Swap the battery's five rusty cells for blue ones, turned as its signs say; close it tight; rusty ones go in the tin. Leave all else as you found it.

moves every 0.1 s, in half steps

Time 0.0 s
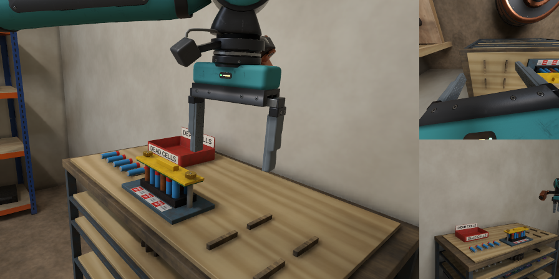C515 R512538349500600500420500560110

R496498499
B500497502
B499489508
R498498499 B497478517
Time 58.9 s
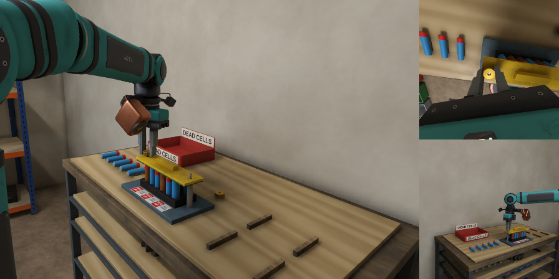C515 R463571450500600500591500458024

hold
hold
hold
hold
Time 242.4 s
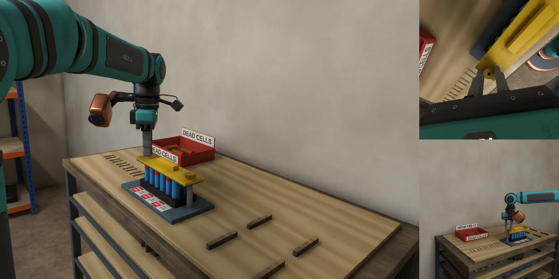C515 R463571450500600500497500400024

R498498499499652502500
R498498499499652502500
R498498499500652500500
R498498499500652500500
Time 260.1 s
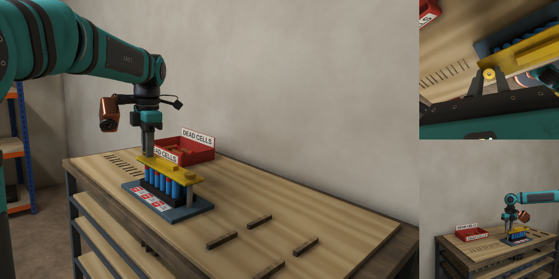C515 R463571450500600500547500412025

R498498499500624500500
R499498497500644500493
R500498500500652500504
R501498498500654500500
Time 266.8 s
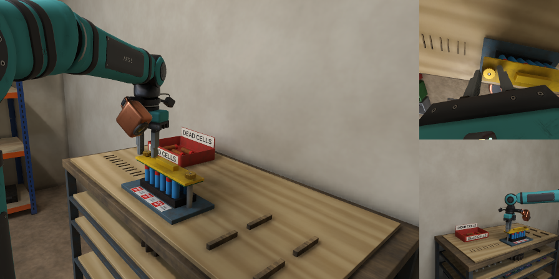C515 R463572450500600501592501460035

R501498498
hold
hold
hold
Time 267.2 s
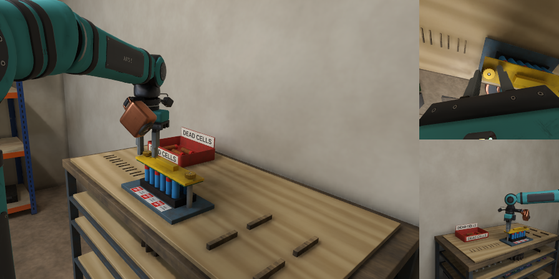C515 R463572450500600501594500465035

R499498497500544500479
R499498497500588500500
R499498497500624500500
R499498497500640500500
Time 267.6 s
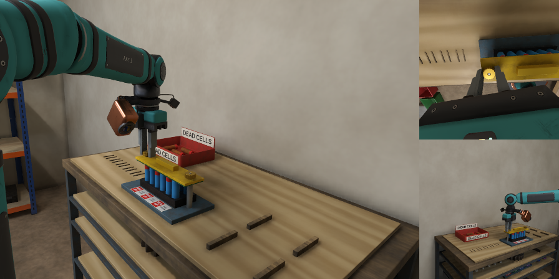C515 R463572450500600501571500429026

R499498497499646502500
R499498497499648502500
R499498497499650502500
R499498497499650502500
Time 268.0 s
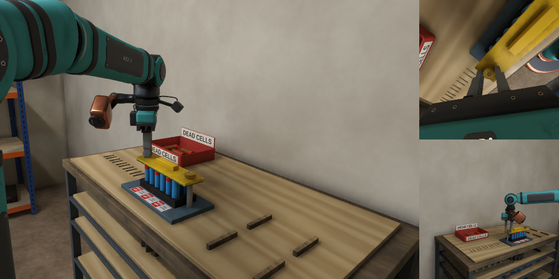C515 R463572450500600500501500400026

R499498497499650502500
R498498499500650500500
R498498499500648500500
R498498499500648500500
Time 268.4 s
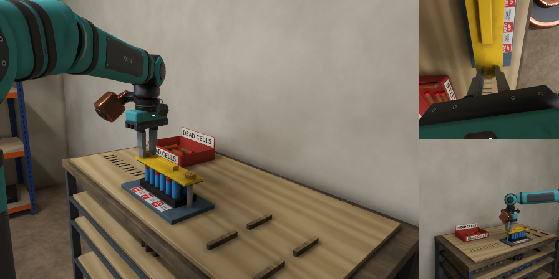C515 R463572450500600500430500429026

R498498499502648501500
R500498500502650501500
R500498500502650501500
R500498500502650501500
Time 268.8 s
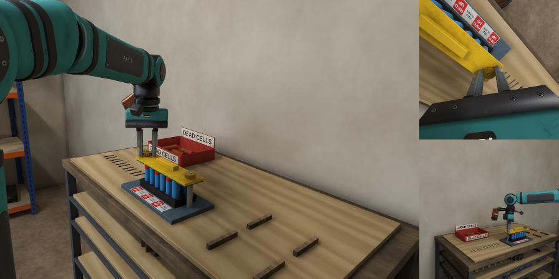C515 R463572450500600500400500499026

R500498500502650501500
R500498500502650501500
R500498500502650501500
R500498500500644500500
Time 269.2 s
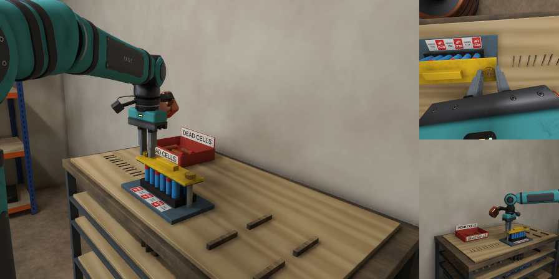C515 R463572450500600500429500570026

R500498500500620500500
R500498500500592500500
R500498500500570500500
R501498498501558498500
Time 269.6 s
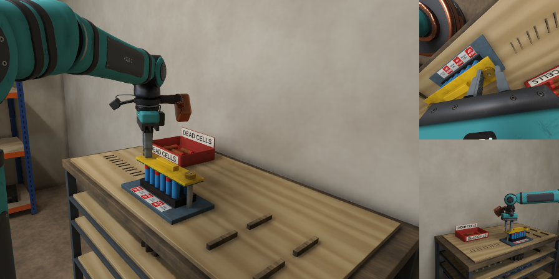C515 R463572450499600500472500596026

R501498498501552498500
R501498498501550498500
R501498498500550500500
R501498498500550500500
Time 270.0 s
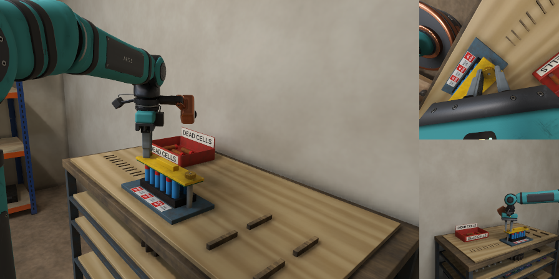C515 R463572450500600500498500600026

R501498498500550500500
R501498498500550500500
R501498498500550500500
R501498498500550500500
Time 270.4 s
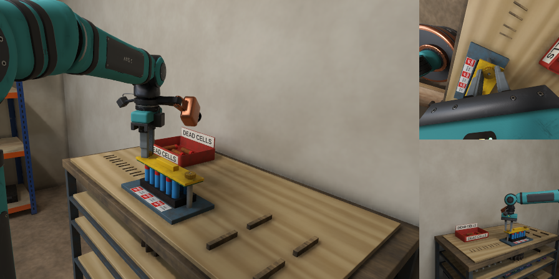C515 R463572450500600500524500597026

R501498498500550500500
R501498498500552500500
R501498498500552500500
R501498498500552500500
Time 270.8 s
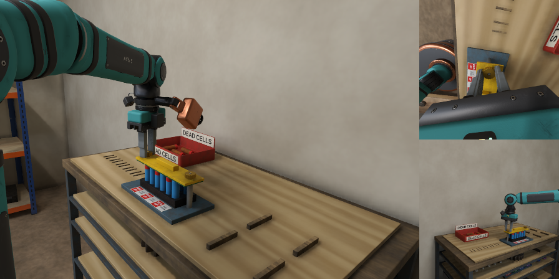C515 R463572450500600500548500588026

R501498498500550500500
R501498498500550500500
R501498498500486500500
hold
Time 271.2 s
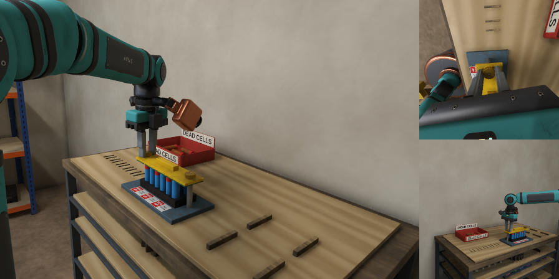C515 R463572450500600500560500580026

hold
hold
hold
R501498498500514500500
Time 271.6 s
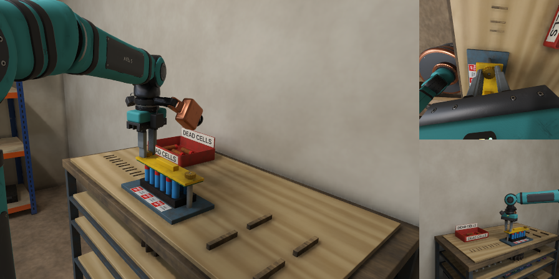C515 R463572450500600500552500585026

R501498498500530500500
R501498498500540500500
R501498498500540500500
R501498498500530500500
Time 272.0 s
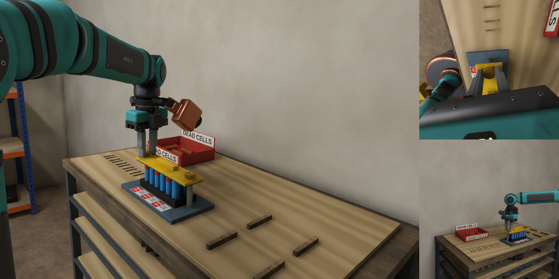C515 R463572450500600500566500575026

hold
hold
hold
hold
hold
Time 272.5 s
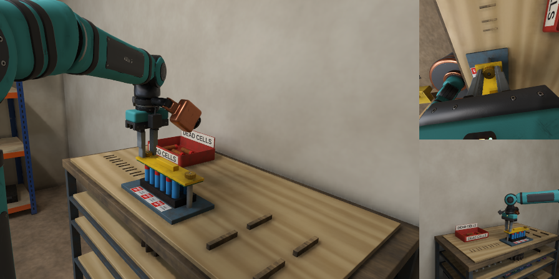C515 R463572450500600500570500571026

R499498497500522500500
R499498497500542500500
R499498497500556500500
R501498498500554500500
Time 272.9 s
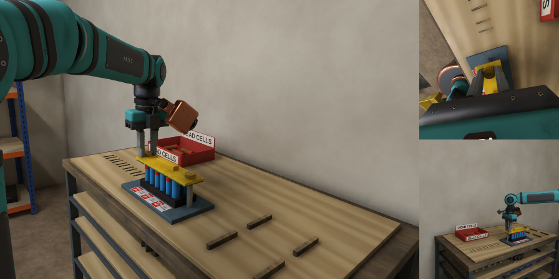C515 R463572450500600500583500556025

R501498498500538500500
hold
hold
hold
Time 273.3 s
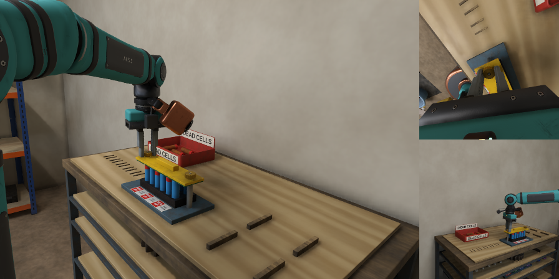C515 R463572450500600500589500546024

hold
hold
R498498499500524500500
R498498499500544500500
R499498497500556500500
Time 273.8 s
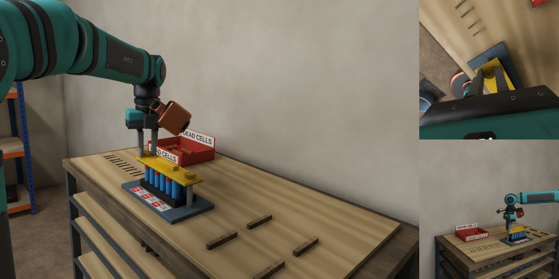C515 R463572450500600500594500535024

R501498498500554500500
R501498498500540500500
hold
hold
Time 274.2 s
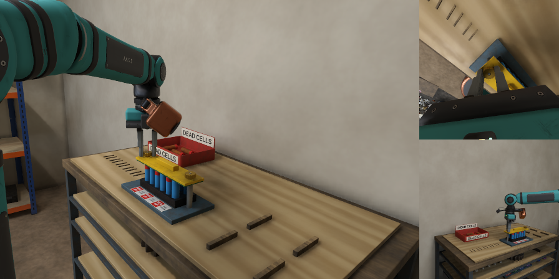C515 R463572450500600500599500516024

hold
hold
hold
R499498497500502500513
hold
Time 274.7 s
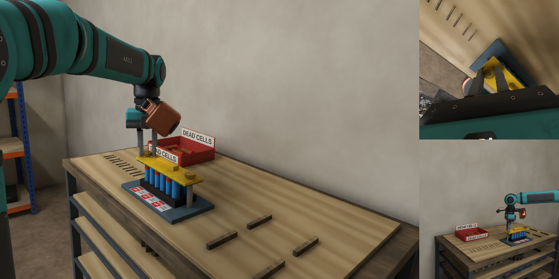C515 R463572450500600500599500515034

hold
hold
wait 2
R500476500
R501450498500500500523
